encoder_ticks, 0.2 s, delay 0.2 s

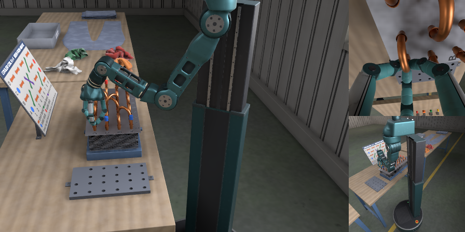R joints 74 22 99 -5 -87 -155, 222 -434 163, 18 10 -98, 11 99 12, 7, tips 0 -12 152, 10 6 152, -10 6 152. Torso joints 821. Base. Camera 1291 360 869, -82 -34 -46, -40 92 3
2894,2300,3171,1991,1055,281,7,0,-12,152,10,6,152,-10,6,152,821,0,0,2048

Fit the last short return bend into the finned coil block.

2893,2300,3170,1991,1055,281,12,0,-15,152,13,7,152,-12,7,152,821,0,0,2048
